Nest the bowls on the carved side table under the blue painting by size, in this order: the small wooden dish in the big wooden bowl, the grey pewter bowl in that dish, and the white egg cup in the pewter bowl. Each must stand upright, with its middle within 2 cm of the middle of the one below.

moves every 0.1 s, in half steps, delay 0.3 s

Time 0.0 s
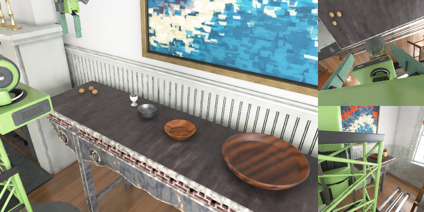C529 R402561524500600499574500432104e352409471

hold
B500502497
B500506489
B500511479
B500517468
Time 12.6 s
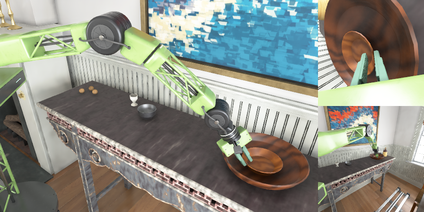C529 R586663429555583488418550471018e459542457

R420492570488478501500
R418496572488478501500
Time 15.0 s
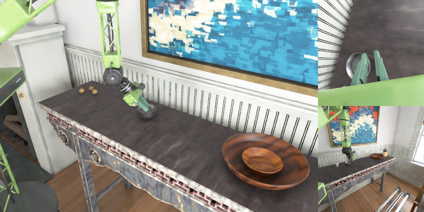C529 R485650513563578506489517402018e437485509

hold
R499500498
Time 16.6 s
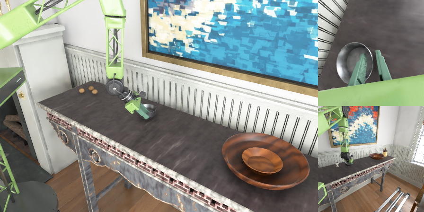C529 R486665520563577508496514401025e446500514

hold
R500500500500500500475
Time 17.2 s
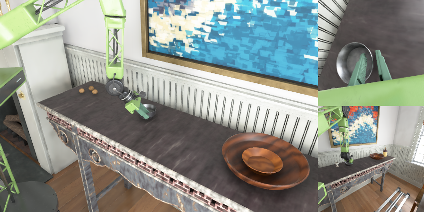C529 R486665520563577508496514401025e446500515

hold
R500488500
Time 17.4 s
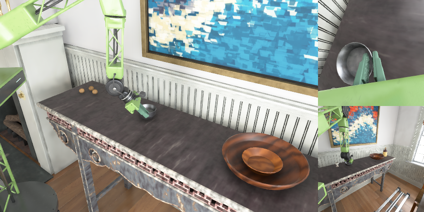C529 R486665520563577508496514401006e446500515

R502468499
R510444490
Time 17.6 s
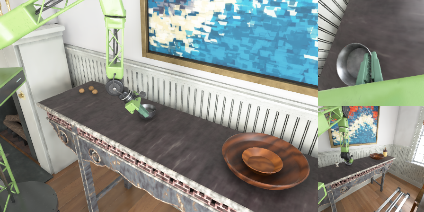C529 R486665520563577508496514401005e446500515

R524422478500504500500
R544426462501506502500
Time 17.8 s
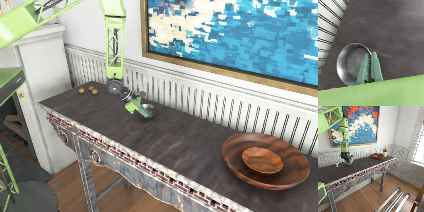C529 R486664520563577508496514401005e445500514

R563450444501510502500
R578478431500510500500
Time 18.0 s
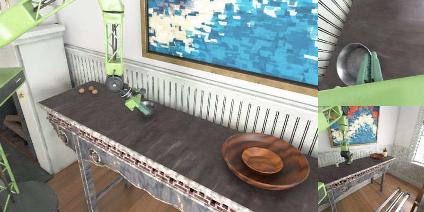C529 R487659519563577508496514401005e442494513

R583490427499510498500
R583492427500510497500
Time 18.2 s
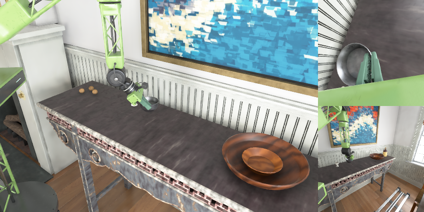C529 R491650516563578507494514401005e438487510

R583494427502512499500
R582496428500510500500
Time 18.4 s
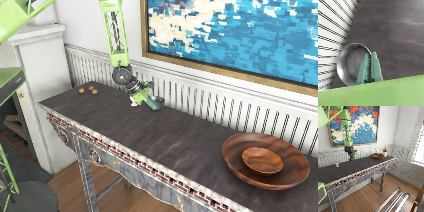C529 R500648508562578505490514401005e438485504

R582494428500510500500
R582492428500508500500
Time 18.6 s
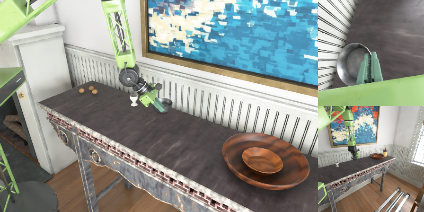C529 R509647500563578502486514402005e439486498

R582492428499508498500
R582494428499508498500
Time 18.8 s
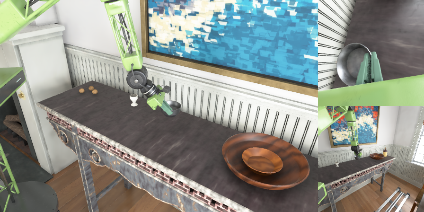C529 R518647493563578500482514403005e440488493

R583496430502508499500
R583494427502508499500
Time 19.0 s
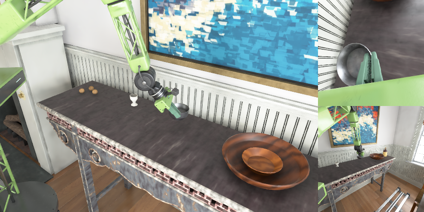C529 R527646485563578498479514403005e441490488

R582492428499508498500
R582494428499508498500
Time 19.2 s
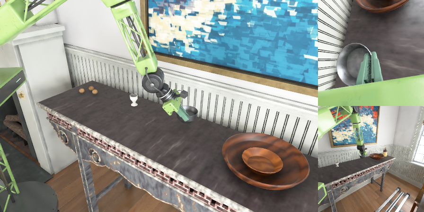C529 R535645477563578496477514404005e443493484

R583494430500506500500
R582494428502506499500
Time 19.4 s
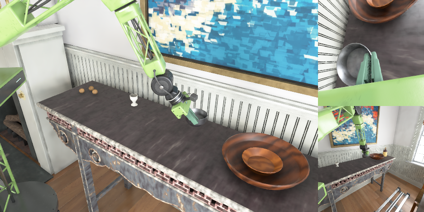C529 R544645470563578494474514405005e445497479

R582494428500506497500
R583494430499506498500
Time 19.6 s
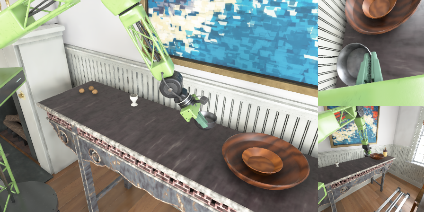C529 R553644462562578492471514405005e447501475

R583494430499506498500
R582496428502506499500
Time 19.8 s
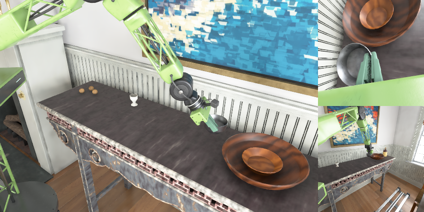C529 R562644454562578491469514406005e449507471

R583500430502506499500
R581510431499504498500
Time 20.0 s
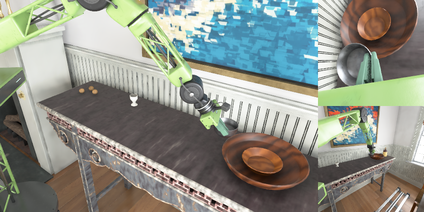C529 R571643447562578489467514407005e451513467

R577526436499504498500
R564532445500504497500
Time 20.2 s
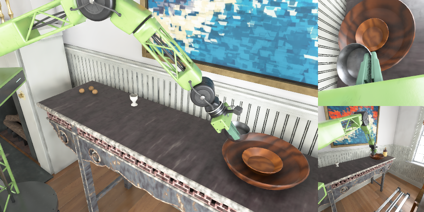C529 R580643439562578488465514408005e453520463

R547532462
R525520480
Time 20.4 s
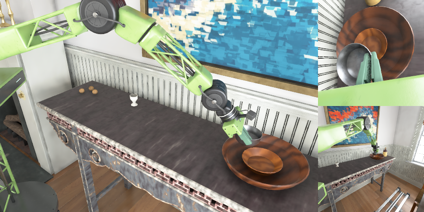C529 R589644432561578487463514408005e456530460

R510510493
hold
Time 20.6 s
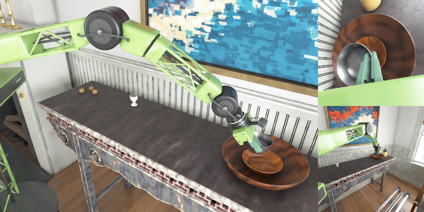C529 R596647425561578486461514409005e458542457

hold
hold
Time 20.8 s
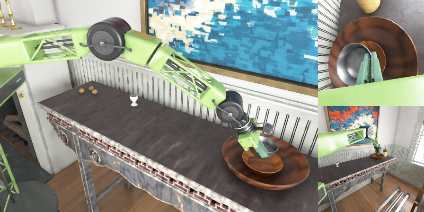C529 R599650423561578486461514409005e460548455

hold
hold
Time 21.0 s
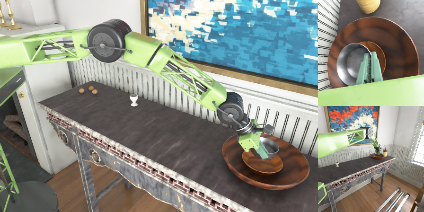C529 R599650423562577486461514409005e460549455

R501498502
hold
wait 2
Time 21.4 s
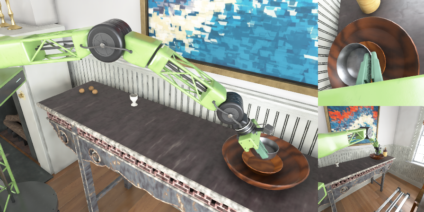C529 R599650423562577486461514409005e460549455

R503514500
R506528501499502498500
R506544501500502497500
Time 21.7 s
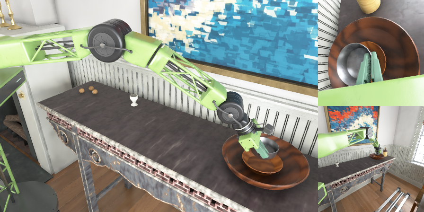C529 R600650423562577486461514409005e460549455

R503544500
R502538499
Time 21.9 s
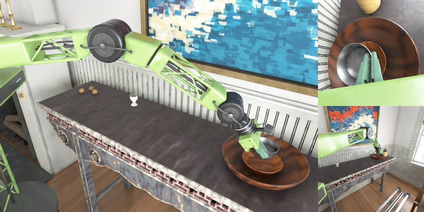C529 R600651423562577486461514409005e460550455

R500524500
R498512501
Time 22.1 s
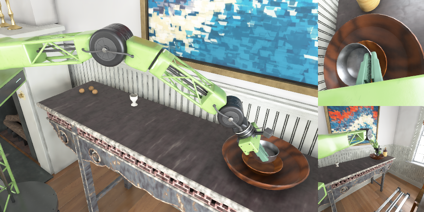C529 R600655423562577485461515409005e461554456

hold
hold
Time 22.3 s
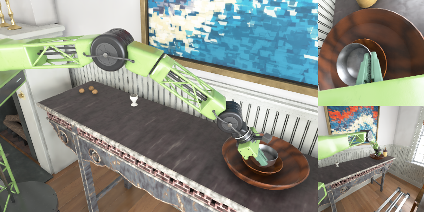C529 R601660423562577486461515409005e461558455

R500500500500500500518
hold
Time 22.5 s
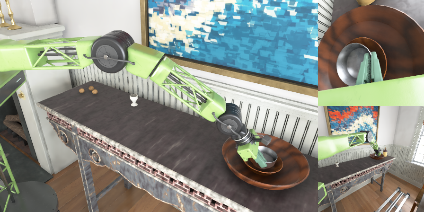C529 R600661423563577486461515409005e461559455

hold
hold
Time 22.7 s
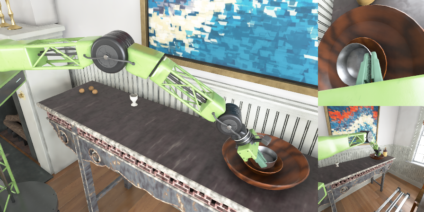C529 R600661423562577486461515409005e461559455

R500498500
R497484500
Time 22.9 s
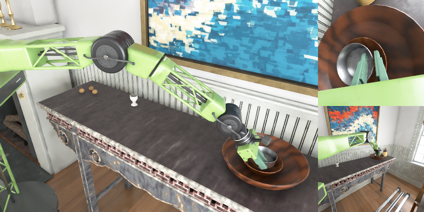C529 R600661423563577486461515409024e461559455

R490466500
R481450504
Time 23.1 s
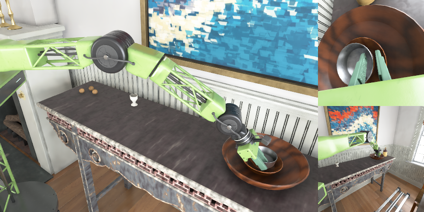C529 R600661423563577486461515409024e461559455

R470444513
R457446530
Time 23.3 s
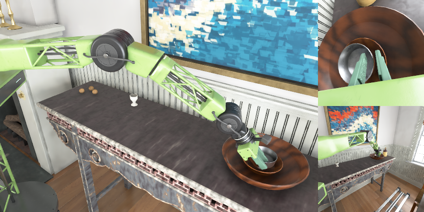C529 R600659423563577486461515409024e461557455

R450452540500498500500
R457464537
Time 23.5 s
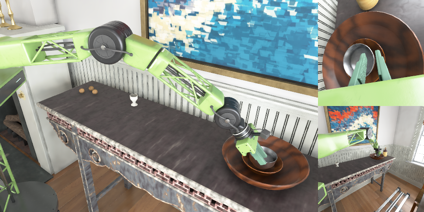C529 R598654423563577486461515409024e460551455

R471478525500498503500
R485490513
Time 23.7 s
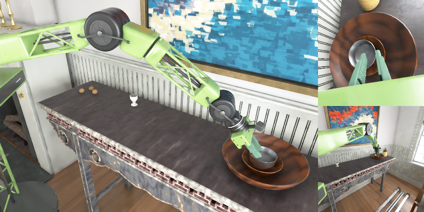C529 R593648427563576486461515409024e458540457

hold
hold
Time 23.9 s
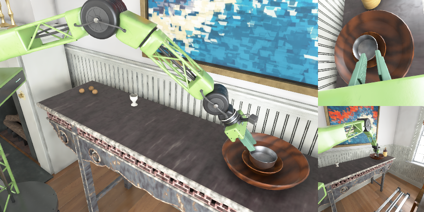C529 R588644431563576486462515409024e456531459

hold
R485500517500498500540
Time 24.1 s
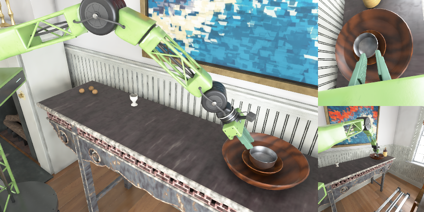C529 R587643432563577486462514409024e455528460

R468500535500496500540
R447500557498494501540
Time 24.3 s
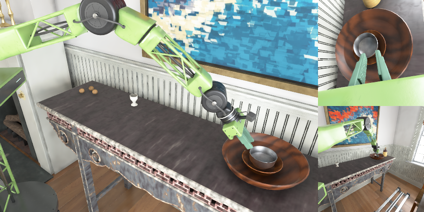C529 R587644432562577486462514409024e455528460

R432504570498490501536
R424502580498490501500
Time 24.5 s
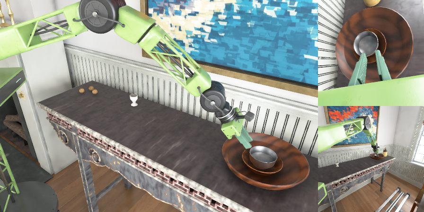C529 R585644434563577487463515408027e455527460

R421502582498490501500
R421504582497490502500
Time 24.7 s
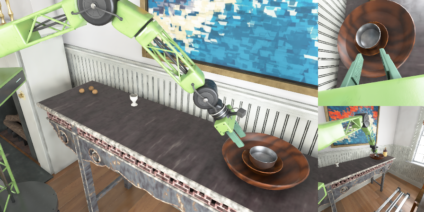C529 R579644441563577488465514407053e454521463

R421502582497488502500
R422502584498488501500
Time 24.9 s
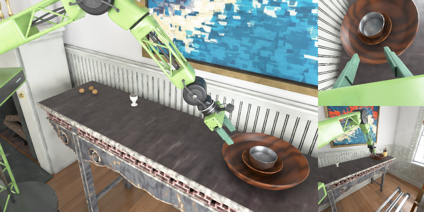C529 R570644449563577490469513406068e451514467

R422504584498488501500
R422502584497488502500
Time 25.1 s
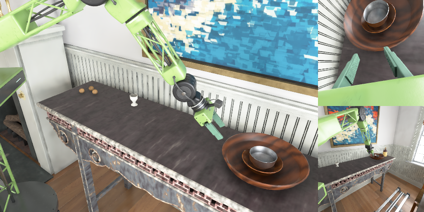C529 R562644458563577491473512405068e449508472

R421502582497488502500
R422502581498488501500
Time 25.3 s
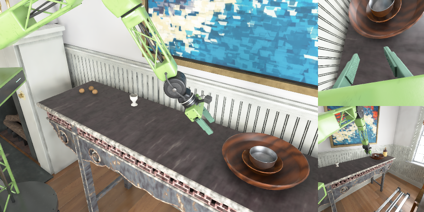C529 R553644466564577493477511403068e447502476

R422504581498488501500
R422504584498488501500
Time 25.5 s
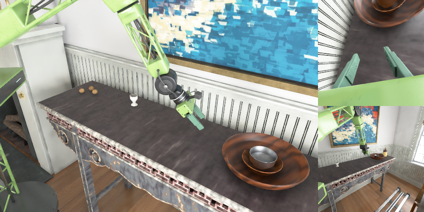C529 R545644475564577495481509402068e445498482

R422502584497486502500
R422504584497486502500
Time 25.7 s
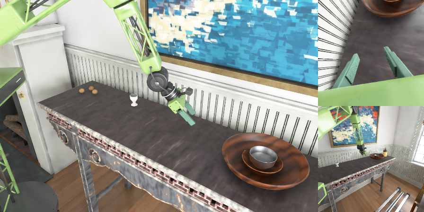C529 R536645484564577497485509401068e443494486

R422502581498486501500
R421502582498486501500
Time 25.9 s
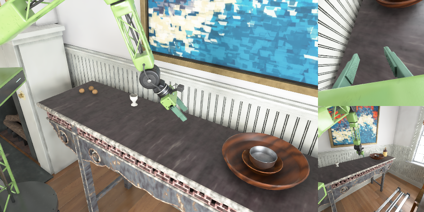C529 R528645493564577500490508401068e442491492

R421504582498484501500
R422504584498484501500
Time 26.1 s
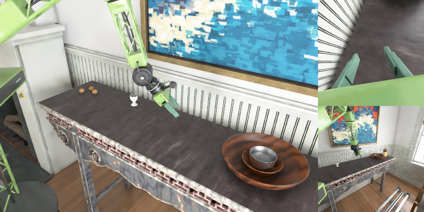C529 R519645502563577502495507400068e440488498

R422502584498484501500
R422502584497484500500
